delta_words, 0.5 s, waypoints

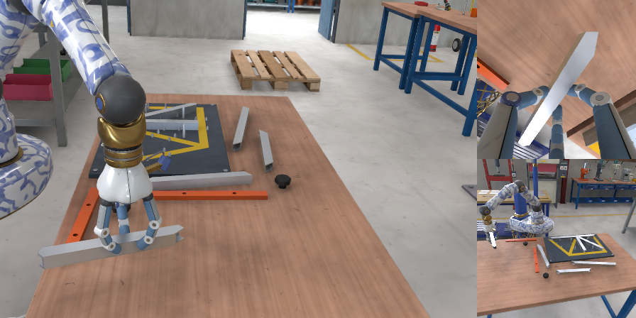R -164 495 719, 0 100 -1, 38 -1 -93, 32, tips 0 -22 147, 21 13 148, -21 14 147. Base. Camera 604, 2 42 91, 100 -6 0

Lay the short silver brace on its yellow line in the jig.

R up 35 tipaway 0 close 15t500521489i487485492m513487493 B500500500
